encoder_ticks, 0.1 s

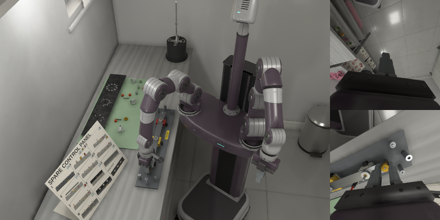R joints 3 34 25 108 -1 13 73, 397 -206 885, -1 0 -100, 96 27 -1, 24. L joints 38 -4 -5 138 12 42 -47, 289 331 1143, 22 0 -98, 0 100 0, 0. Torso joints 760. Base. Camera 1127 557 2309, -55 -47 -69, -63 78 -3
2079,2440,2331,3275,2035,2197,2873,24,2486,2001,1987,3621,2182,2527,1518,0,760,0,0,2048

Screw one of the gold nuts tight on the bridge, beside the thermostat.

2079,2438,2333,3275,2032,2197,2814,16,2486,2001,1987,3621,2182,2528,1518,0,760,0,0,2048
